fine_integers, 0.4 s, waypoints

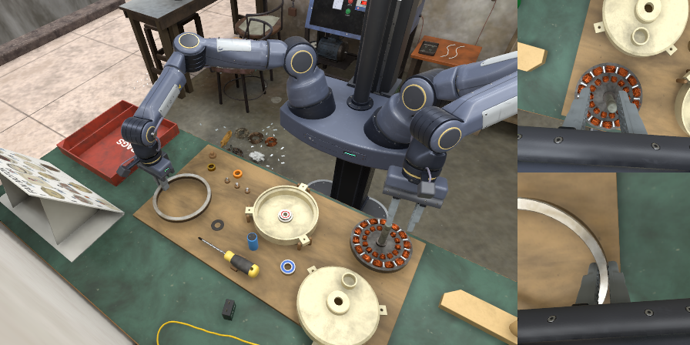R 578 -384 904, 0 -2 -100, 0 -100 2, 11. L 439 273 1045, 29 6 -95, 19 -98 0, 33. Base. Camera 916 270 1673, -52 -41 -75, -56 83 -7
57798,-38385,90380,31264,-19,-28,1102,43900,27336,104543,-30648,-2940,-4654,3292,0,0,0

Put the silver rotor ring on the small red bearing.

55170,-31478,95972,31414,-14,42,0,43811,27398,104538,-30652,-2943,-4660,3292,-1,-1,-3
